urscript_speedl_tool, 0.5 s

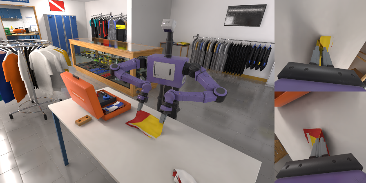R 32 685 1145, -27 92 -27, 65 39 65, 3. L 202 685 974, -28 92 -27, -65 -39 -65, 12. Base. Camera 776, 1 41 91, 100 -2 0

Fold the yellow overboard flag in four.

speedl(in_tool([-0.001, -0.174, -0.072, 0.02, 0.00, 0.01]), a=5) # right
rq_move(247) # right
speedl(in_tool([0.001, 0.174, -0.072, -0.01, 0.00, 0.00]), a=5) # left
rq_move(237) # left
set_base([0.000, 0.000, 0.000])
